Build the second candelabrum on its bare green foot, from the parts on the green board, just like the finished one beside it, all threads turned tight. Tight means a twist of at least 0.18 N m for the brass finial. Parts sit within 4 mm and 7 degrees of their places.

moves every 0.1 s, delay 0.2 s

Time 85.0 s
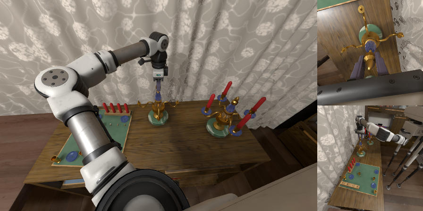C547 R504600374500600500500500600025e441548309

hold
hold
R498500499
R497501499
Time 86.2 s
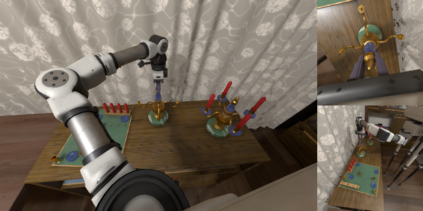C547 R503602374500600500498500600025e440549309

R500504500
R500505500
R500505500
R500504500
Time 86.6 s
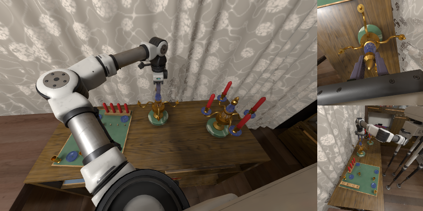C547 R503604375500600500498500600025e439550309

hold
hold
hold
R499500500500522500500
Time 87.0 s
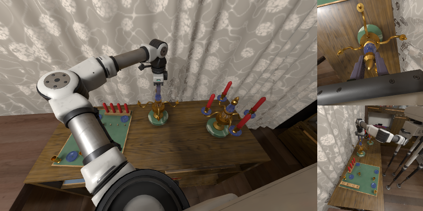C547 R503606374500600500498500600025e439551309

R499500500501545500500
R499500500501553500500
R499500500501550500500
R500500500501538500500
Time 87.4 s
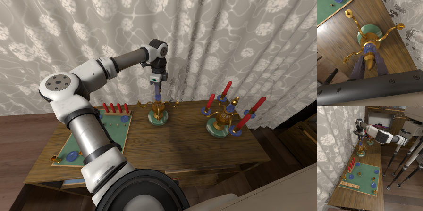C547 R503606374500600500540500592025e439552309

R500499500500525500500
R500499501500519500500
R500499501501518500500
R500499501501518500500
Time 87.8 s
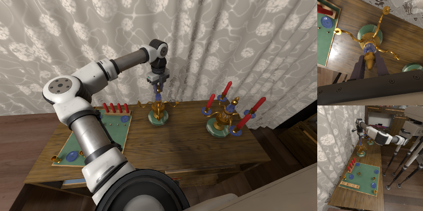C547 R503606374500600500578500563025e438555310

R500499501500520499500
R500500501501532499500
R500500501501545500500e498510501
R500500501500552500500
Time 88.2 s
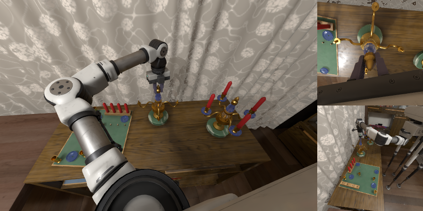C547 R502606374500600500595500532025e438557310

R500500501500551499500
R500500501501539499500
R501499501500525500500
R501499501500519500500
